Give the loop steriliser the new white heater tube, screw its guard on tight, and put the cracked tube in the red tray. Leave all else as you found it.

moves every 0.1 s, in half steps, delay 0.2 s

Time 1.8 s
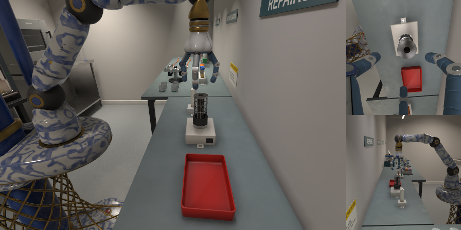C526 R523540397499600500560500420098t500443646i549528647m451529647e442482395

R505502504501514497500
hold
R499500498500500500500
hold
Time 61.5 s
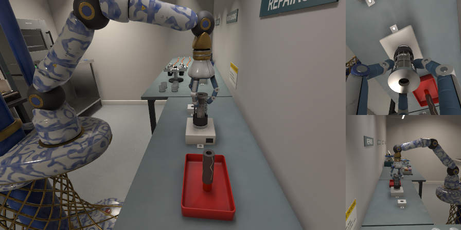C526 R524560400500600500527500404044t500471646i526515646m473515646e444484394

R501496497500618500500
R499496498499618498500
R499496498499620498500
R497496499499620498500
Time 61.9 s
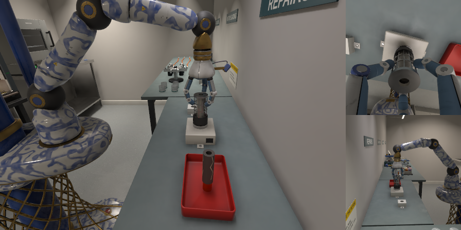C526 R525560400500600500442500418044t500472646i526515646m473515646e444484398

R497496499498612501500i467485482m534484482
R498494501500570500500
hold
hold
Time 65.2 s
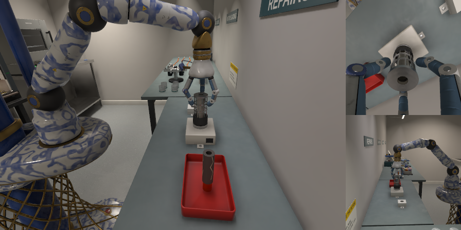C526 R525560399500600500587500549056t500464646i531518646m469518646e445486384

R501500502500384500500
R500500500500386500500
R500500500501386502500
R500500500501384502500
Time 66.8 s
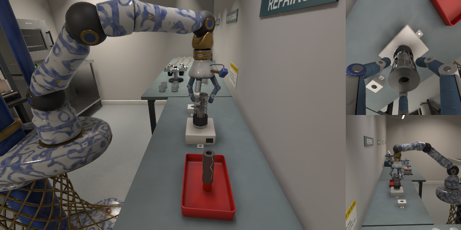C526 R525560399500600500401500484056t500464646i531518646m469518646e449494370

R500498500500506500500t500505500i496498500m504498500
R500500500500506500500
R500500500500506500500t500504500i496498500m504498500
R500500500500506500500t500504500i501500500m499500500
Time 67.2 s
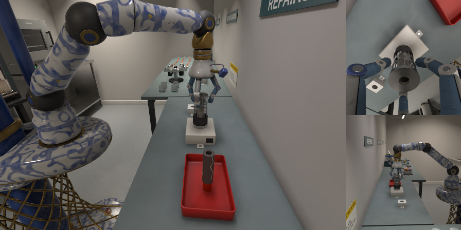C526 R525559399500600500401500487051t500467646i529517646m471517646e449494371

R500500500500510500500t500504499i495497499m505497499
R500500500500522500500t500514495i482490493m518489493
R500500500499540498500t500523490i470483484m530483484
R500498500499570498500t500526488i466482481m532481481
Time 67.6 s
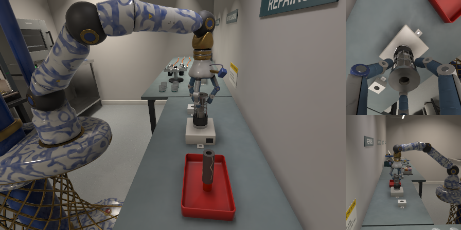C526 R525560399500600500400500494048t500469646i529516646m472516646e449494371

R498498501500596500500e494490510
R498498501500608500500i467484482m531482482
R498498501499612498500
R499498503499612498500m531483482
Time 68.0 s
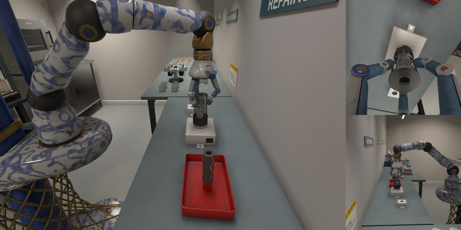C526 R525560399500600500413500549044t500471646i528514646m474515646e448491374

R499498503499612498500
R499498503500612500500
R499496503500612500500
R501498502499612498500
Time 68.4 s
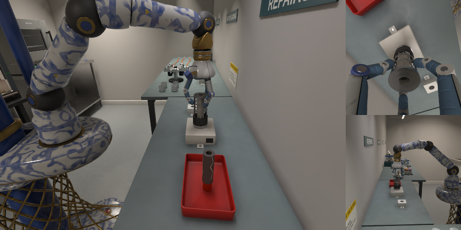C526 R525560399500600500478500598044t500471646i528514646m474515646e447488378

R502498504499612498500e495494516
R502496504499612498500
R502496504499612498500i466485482m531484483
R502496504499612498500
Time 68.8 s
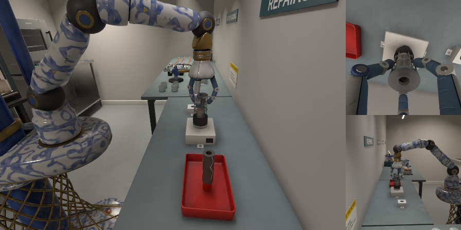C526 R524560399500600500558500581044t500471646i528514646m474515646e446487382

R504496503499612498500
R504496503499612498500
R504496503499612498500
R503496501499612498500
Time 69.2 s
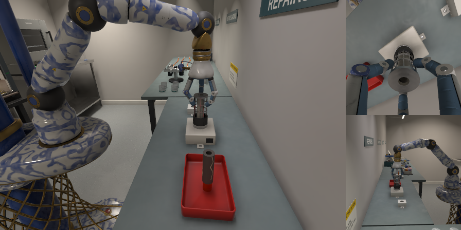C526 R524560399500600500599500511044t500471646i527514646m473514646e445485387

R504496500499612498500i467486483m533485482
R504496500499612498500
R504496500499612498500e500500513
R502496499499612498500
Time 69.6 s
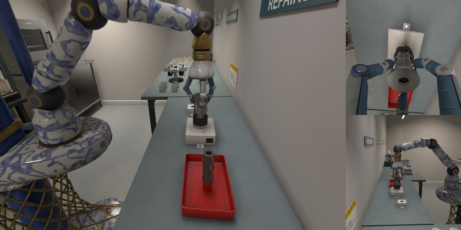C526 R524560400500600500575500433044t500471646i526515646m473514646e444484392

R502496499499612498500
R502496499500612500500
R502496499500610500500
R501496497500602500500
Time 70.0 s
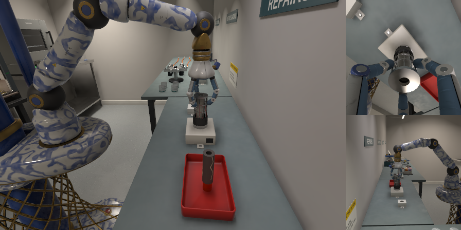C526 R525560400500600500500500400044t500471646i527515646m473515646e444484395

R499496498499592498500
R499496498499578498500
R499496498500566500500
R499496498500556500500
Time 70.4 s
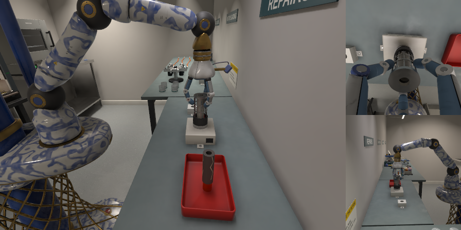C526 R525560400501600500433500426044t500472646i527515646m473515646e444484399

R499496498500548500500t500523489i466486481m533483481
R497496499500542500500
R497496499500538500500i464488481m531481481
R497496499500534500500i464490482
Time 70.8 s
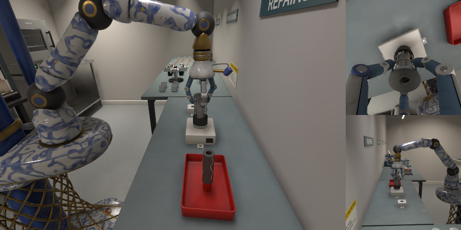C526 R525560400500600500410500457044t500472645i528513646m475518646e444485401

R499496498500530500500
R497496499500518500500i463491482m529479482
R497496499i462492481m529478482
hold
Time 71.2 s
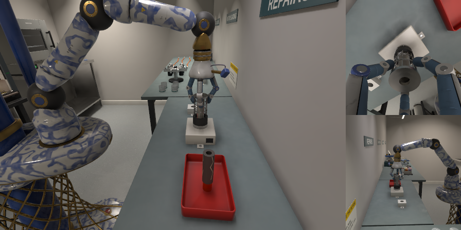C526 R525560399500600500402500479044t500472645i529512646m476519646e444485402

Rt500522490i461492480m528476481
Rt500517493i470490486m523483488
Rt500506498i489498497m508493497
R497494499t500499500i501500500m500501500
Rt500499500i501501500m499501500
R498494501t500499500i501502500m499501500
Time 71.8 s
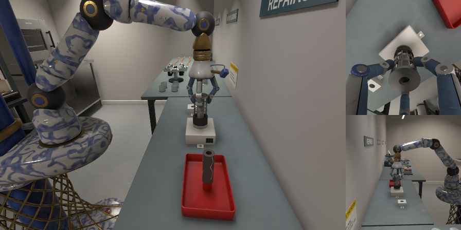C526 R525560399500600500402500479046t500471646i530512646m475519646e444485402

R500494500t500499500i501502500m499501500
R500496500t500495500i504504500m495502500
Rt500487500i508507500m489503500
R500492500t500483500i512510500m485505500
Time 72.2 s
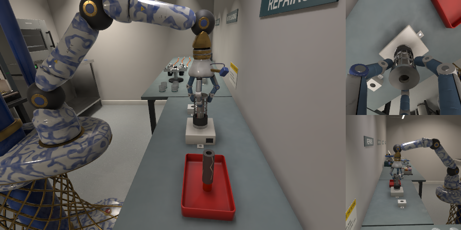C526 R525559399500600500402500480051t500468646i532515646m473521647e444485402

R500470500t500486500m487504500
R500444500i506505500
R498422501t500497501m496501500
R500412500
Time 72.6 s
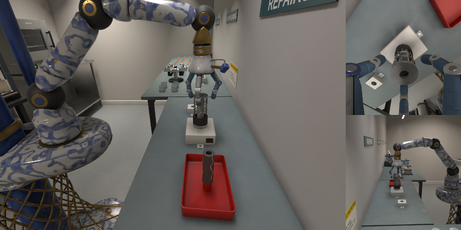C526 R525553399500600500402500480082t500451646i543524646m459525647e443484402

R500430500
R500456500
R500480500
R500494500
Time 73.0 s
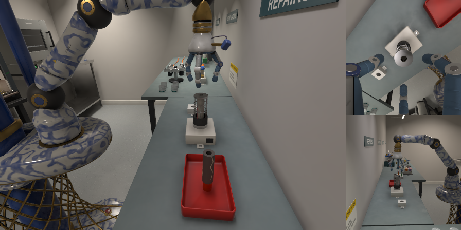C526 R525538399500600500402500480083t500450647i543524646m457525647e444484401

hold
hold
hold
hold
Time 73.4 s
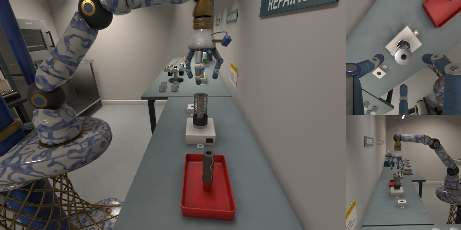C526 R525537400500600500402500480083t500450647i543524646m457525647e444484401

hold
hold
hold
hold
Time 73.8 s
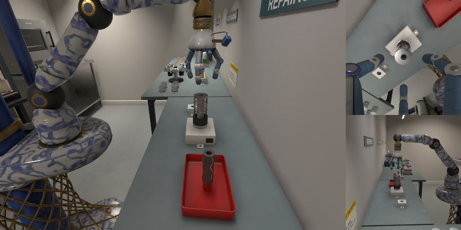C526 R525537400500600500402500480083t500450647i543524646m457525647e444484401

done
